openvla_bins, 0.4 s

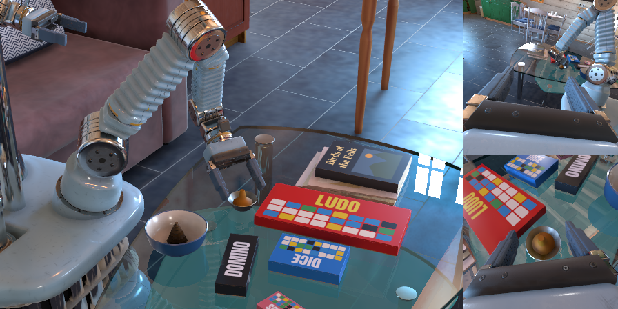R 25 80 1796, 40 85 -34, -87 24 -43, 85. L -419 -319 2030, 93 30 -21, -34 44 -83, 94. Camera 984, 0 -88 -48

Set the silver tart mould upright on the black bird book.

127 136 133 132 124 128 232 128 128 128 128 128 128 255
